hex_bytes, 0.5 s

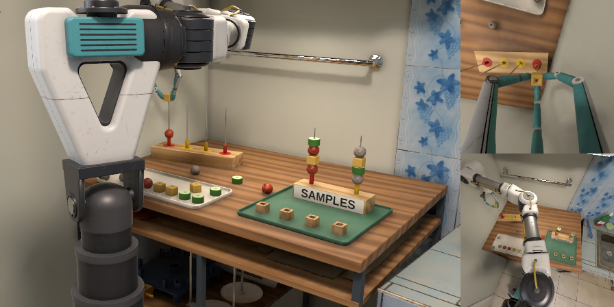R -196 292 1826, 0 100 0, -60 0 80, 21, tips 0 -19 199, 16 10 199, -12 7 199. Base. Camera 501, 1 26 97, 100 -2 0

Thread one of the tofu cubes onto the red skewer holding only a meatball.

7FF808BCC800800800F628008008008008008007EB80A808800800800
